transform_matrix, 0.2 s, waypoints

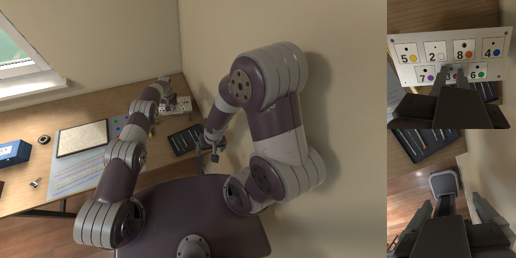R 270 -142 243, 0 0 -100, 0 -100 0, 94. L 640 -5 134, 15 -5 -99, -31 -95 0, 25. Camera 9 -15 893, 51 -10 -86, -20 -98 0
right matrix: 1.000 0.000 -0.002 0.270 0.000 -1.000 0.000 -0.142 -0.002 0.000 -1.000 0.243; gripper: 0.094
left matrix: 0.938 -0.313 0.149 0.640 -0.310 -0.950 -0.049 -0.005 0.157 0.000 -0.988 0.134; gripper: 0.025

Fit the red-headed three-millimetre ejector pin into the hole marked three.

right matrix: 1.000 0.000 -0.001 0.270 0.000 -1.000 0.000 -0.142 -0.001 0.000 -1.000 0.243
left matrix: 0.937 -0.313 0.156 0.640 -0.309 -0.950 -0.050 -0.004 0.164 -0.001 -0.986 0.136; gripper: 0.065
